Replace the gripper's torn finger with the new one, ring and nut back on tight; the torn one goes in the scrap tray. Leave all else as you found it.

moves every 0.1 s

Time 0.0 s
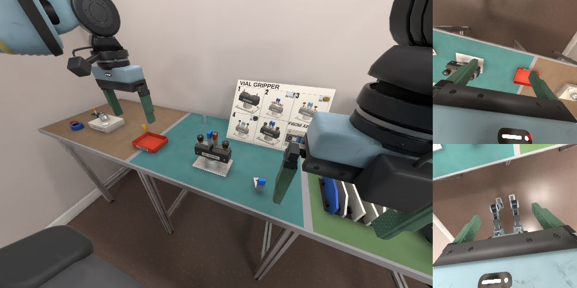C537 R534549275499600500593501462110e601528255 L440549344500600500407500538110e386500290

hold
B500500495
B501499484
B501498468
B501497454
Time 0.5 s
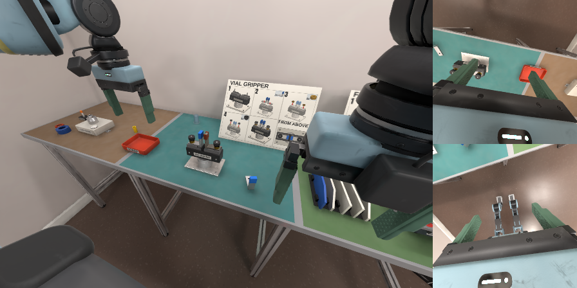C537 R534549275499600500593501462110e600527257 L440549344500600500407500538110e384501288

B502497442
B503497435
B503496432
B502496432
B502496436
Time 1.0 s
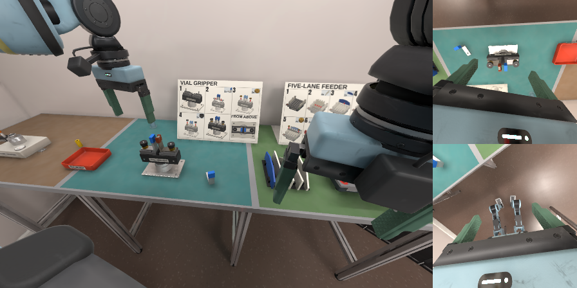C537 R534549275499600500593501462110e599527258 L440549344500600500407500538110e383500287

B502497445
B501498457
B501498471
B500499487
hold
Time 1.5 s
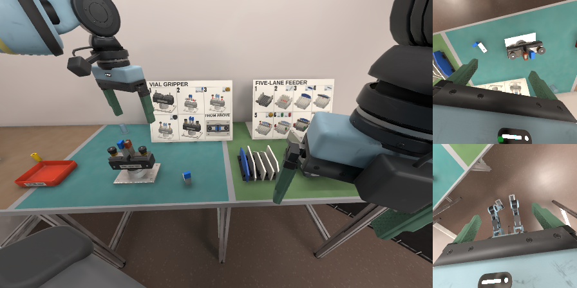C537 R533549275499600501593501462110e601528255 L440549344500600500407500538110e385500290

hold
hold
hold
hold
hold
hold
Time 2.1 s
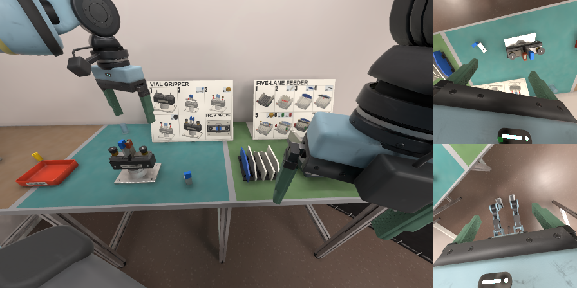C537 R534549275499600500593501462110e601528255 L440549344500600500407500538110e385500290

L497503502500511500482
L494508505500523500464
L489515509500533500500
L486522511500541500469
L486529511500545500500
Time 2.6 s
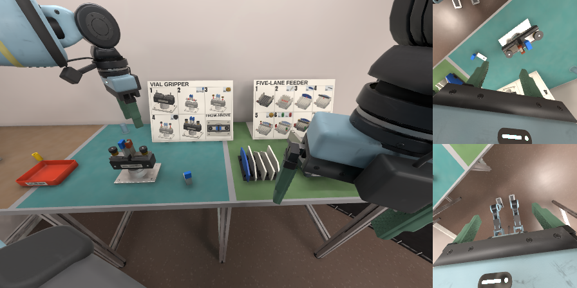C537 R534549275499600500593501462110e601528255 L436556347500600500435500576060e383506292

L489532509500544500478
L494526505500536500500
L498518502500527500500
L500511500501515500500
L500507500500505500500
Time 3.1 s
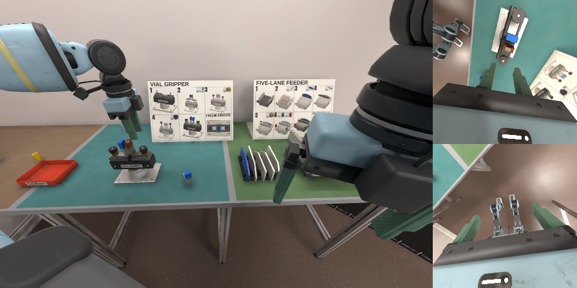C537 R534549275499600500593501462110e601528255 L433568350500600500489500599038e379514294

hold
L500501500
hold
hold
hold
L501505499
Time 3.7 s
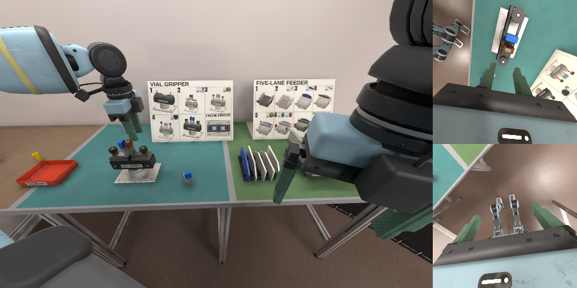C537 R534549275499600500593501462110e601528255 L433569350500600500490500599038e380514294

L502511498
L502519498
L502523498
L501522499
L500519500
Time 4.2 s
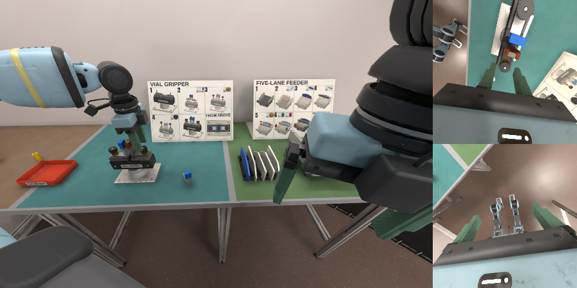C537 R534549275499600500593501462110e601528255 L434580349500600500490500599038e379517295

L500515500
L500510500
L500506500
L500503500
hold
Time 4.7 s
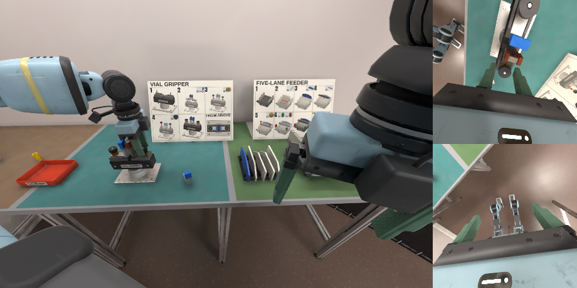C537 R534549275499600500593501462110e601528255 L434584349500600500490500599038e379518296

hold
L500500500501500500462
hold
hold
hold
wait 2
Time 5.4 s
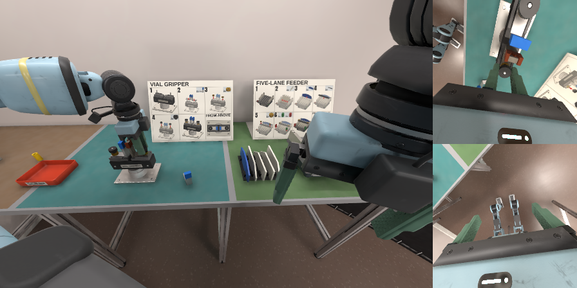C537 R534549275499600500593501462110e601528255 L434584349500600501490499599025e379518296

L500500500499492500500
L500500500499481500500
L500500500500465500500
L500500500500452500500
L500500500500447500500e502497500
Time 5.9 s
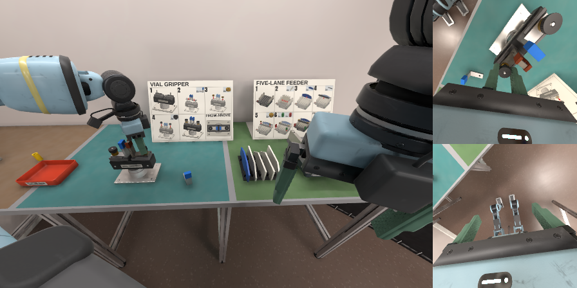C537 R534549275499600500593501462110e601528255 L434584349500600501444499583025e379517296

L500500500500446500500
L500500501500445500500
L500500501500445500500
L499500501500445500500
L499500501500445500500
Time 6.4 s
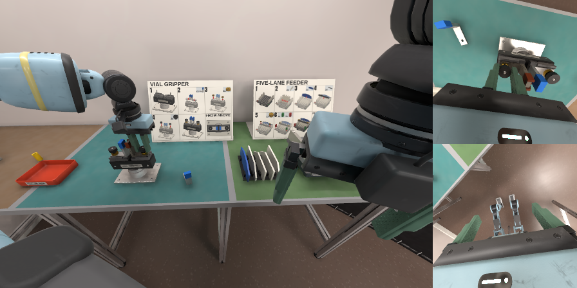C537 R533549275499600500593501462110e601527255 L434584349500600500400500493025e381513295

L499500501500445500500
L499500501500445500500
L499500501500445500500
L499500501500445500500
L498500500500445500500e504492498
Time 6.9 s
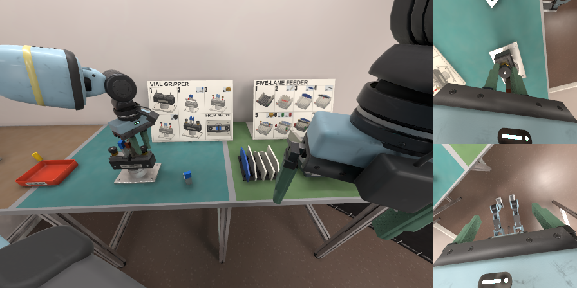C537 R533549275499600500593501462110e601527255 L434584349500600500447500415025e384507294

L498500500500445500500
L498500500500446500500
L498500500500449500500
L498500500500468501500
L498500500500489501500
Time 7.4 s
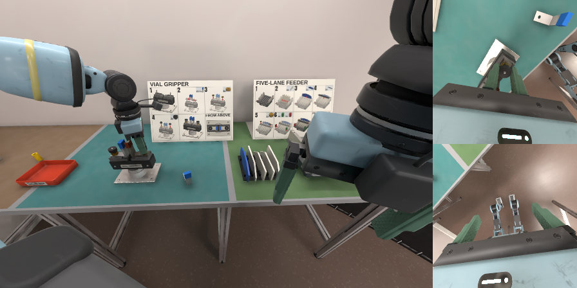C537 R533549275499600500593501462110e601527255 L434584349500600500543500410025e387502293

hold
hold
L498500499500501501514
L498500499500501501508
hold
